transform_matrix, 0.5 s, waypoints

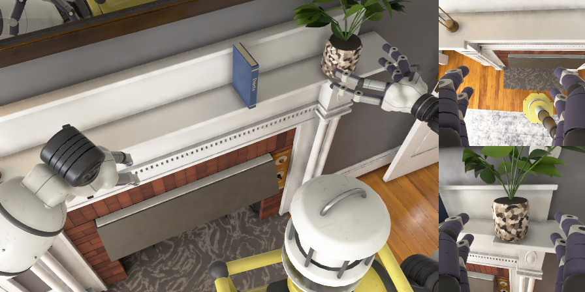R 699 -445 1389, 94 32 -9, 32 -95 0, 202, tips 29 -117 235, 29 117 235, -29 117 235, -29 -117 235. L 426 497 1427, 43 16 -89, 19 -98 -8, 202, tips 29 116 235, 29 -117 234, -29 -117 234, -29 117 234. Camera -189 274 2287, 60 -13 -79, -24 -97 -2
right matrix: 0.082 0.320 0.944 0.699 0.028 -0.948 0.319 -0.445 0.996 0.000 -0.087 1.389; gripper: 0.202; thumb: 0.029 -0.117 0.235; index: 0.029 0.117 0.235; middle: -0.029 0.117 0.235; ring: -0.029 -0.117 0.235
left matrix: 0.883 0.192 0.428 0.426 0.137 -0.978 0.158 0.497 0.449 -0.081 -0.890 1.427; gripper: 0.202; thumb: 0.029 0.116 0.235; index: 0.029 -0.117 0.234; middle: -0.029 -0.117 0.234; ring: -0.029 0.117 0.234

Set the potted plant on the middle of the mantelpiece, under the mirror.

right matrix: 0.085 0.322 0.943 0.789 0.029 -0.947 0.321 -0.414 0.996 0.000 -0.089 1.381; index: 0.029 0.116 0.235; middle: -0.029 0.116 0.235; ring: -0.029 -0.116 0.235
left matrix: 0.883 0.193 0.428 0.426 0.137 -0.978 0.159 0.497 0.449 -0.081 -0.890 1.427; middle: -0.029 -0.116 0.234; ring: -0.029 0.116 0.234
